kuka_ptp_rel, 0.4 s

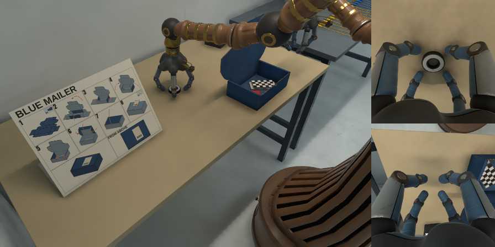R joints 59 -13 -48 119 -10 -110 -62, 463 -258 133, 0 0 -100, 68 74 0, 44, tips 0 -31 179, 32 0 179, 0 32 179, -31 0 179. L joints -12 33 31 53 -16 -82 -55, 751 281 18, 0 0 -100, -74 68 0, 82, tips 0 50 179, 51 0 178, 0 -51 178, -51 0 179. Torso joints 555. Base. Camera -42 963 748, 53 -51 -68, -69 -72 -1

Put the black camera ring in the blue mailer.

R: GRIP(44.1)
L: GRIP(54.5)
L: SET_thumb({thumb_x 0.0, thumb_y -15.4, thumb_z -0.1})
L: SET_index({index_x -13.5, index_y 0.2, index_z -0.3})
L: SET_middle({middle_x 0.6, middle_y 15.6, middle_z 0.1})
L: SET_ring({ring_x 14.5, ring_y 0.4, ring_z -0.1})
